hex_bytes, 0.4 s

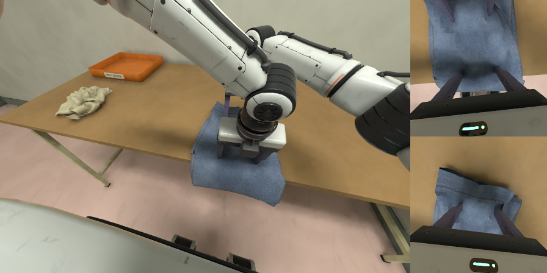R 132 353 400, 1 100 0, 98 0 -19, 95. L 101 352 234, 4 97 24, 98 0 -18, 100. Base. Head 15 48. Camera 1184, 0 74 67, 100 0 0

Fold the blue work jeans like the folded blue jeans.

8008008008008008004228018008008077F37F53D577E800809800800
